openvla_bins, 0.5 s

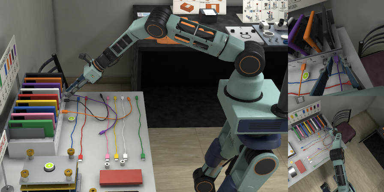R -344 -22 1856, -73 61 31, -8 -54 84, 27. Base. Camera 1041, 4 -85 -53

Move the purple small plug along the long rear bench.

196 118 94 127 98 116 60 128 128 128
